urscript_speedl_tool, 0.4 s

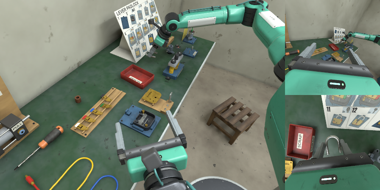R 90 588 951, -40 91 13, 28 -1 96, 53. L 30 359 276, -22 7 97, 96 -15 23, 110. Base. Camera 675, 5 70 71, 100 -7 0

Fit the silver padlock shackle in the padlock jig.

speedl(in_tool([0.001, 0.000, -0.004, 0.00, 0.00, 0.00]), a=5) # right
rq_move(155) # right
speedl(in_tool([0.000, 0.000, 0.000, 0.00, 0.00, 0.00]), a=5) # left
rq_move(0) # left
set_base([0.000, 0.000, 0.000])
